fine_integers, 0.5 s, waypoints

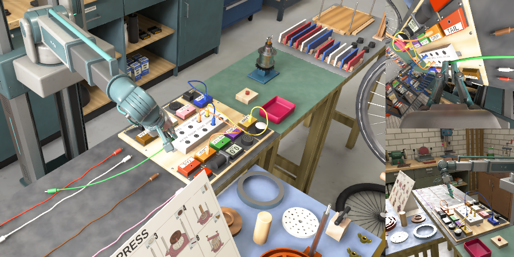R 696 -26 124, -3 57 -82, -41 -76 -51, 5. Camera 1369 -743 960, -49 60 -63, 75 66 5
69566,-2637,12426,-24937,5260,2062,504

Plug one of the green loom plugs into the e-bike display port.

73695,6387,14674,-26886,-1844,-2317,0
